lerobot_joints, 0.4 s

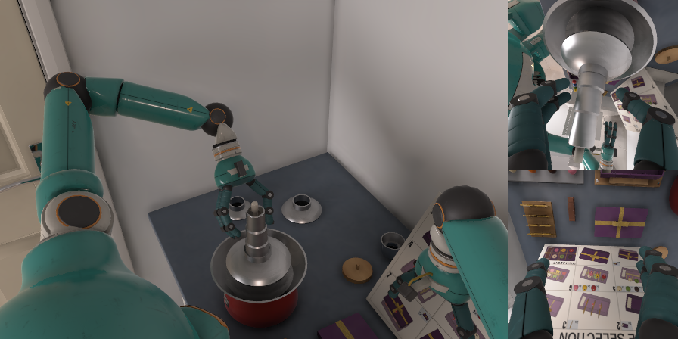R joints 103 53 -68 95 99 -97 -25, 493 -120 246, 0 0 -100, 0 100 0, 126, tips 0 -75 146, 12 74 147, -12 74 147. L joints 89 102 -85 115 -36 60 16, 374 259 208, -7 -68 -73, 99 3 -12, 68, tips 0 43 145, 12 -42 146, -12 -42 147. Torso joints 458. Base. Camera 48 -389 924, 37 70 -62, 86 -50 -5
{"right_j1.pos": 103.4, "right_j2.pos": 53.3, "right_j3.pos": -67.9, "right_j4.pos": 94.6, "right_j5.pos": 98.8, "right_j6.pos": -96.7, "right_j7.pos": -25.3, "right_grip.pos": 100, "right_thumb_x.pos": 0.0, "right_thumb_y.pos": -74.9, "right_thumb_z.pos": 145.6, "right_index_x.pos": 11.5, "right_index_y.pos": 73.6, "right_index_z.pos": 146.7, "right_middle_x.pos": -11.5, "right_middle_y.pos": 73.6, "right_middle_z.pos": 146.7, "left_j1.pos": 89.2, "left_j2.pos": 102.1, "left_j3.pos": -85.2, "left_j4.pos": 114.9, "left_j5.pos": -35.8, "left_j6.pos": 59.9, "left_j7.pos": 16.4, "left_grip.pos": 54, "left_thumb_x.pos": 0.0, "left_thumb_y.pos": 42.8, "left_thumb_z.pos": 145.4, "left_index_x.pos": 11.5, "left_index_y.pos": -42.0, "left_index_z.pos": 146.5, "left_middle_x.pos": -11.5, "left_middle_y.pos": -41.8, "left_middle_z.pos": 146.7, "t1.pos": 457.6, "forward.pos": 0.0, "left.pos": 0.0, "turn_left.pos": 0.0}

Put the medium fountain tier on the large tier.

{"right_j1.pos": 103.3, "right_j2.pos": 53.3, "right_j3.pos": -68.0, "right_j4.pos": 94.4, "right_j5.pos": 98.8, "right_j6.pos": -96.7, "right_j7.pos": -25.4, "right_grip.pos": 100, "right_thumb_x.pos": 0.0, "right_thumb_y.pos": -74.9, "right_thumb_z.pos": 145.6, "right_index_x.pos": 11.5, "right_index_y.pos": 73.6, "right_index_z.pos": 146.8, "right_middle_x.pos": -11.5, "right_middle_y.pos": 73.6, "right_middle_z.pos": 146.8, "left_j1.pos": 91.6, "left_j2.pos": 104.4, "left_j3.pos": -81.8, "left_j4.pos": 105.8, "left_j5.pos": -34.8, "left_j6.pos": 72.3, "left_j7.pos": 15.6, "left_grip.pos": 54, "left_thumb_x.pos": 0.0, "left_thumb_y.pos": 42.4, "left_thumb_z.pos": 145.4, "left_index_x.pos": 11.5, "left_index_y.pos": -41.8, "left_index_z.pos": 146.6, "left_middle_x.pos": -11.5, "left_middle_y.pos": -41.7, "left_middle_z.pos": 147.0, "t1.pos": 457.6, "forward.pos": -0.1, "left.pos": 0.1, "turn_left.pos": 0.0}
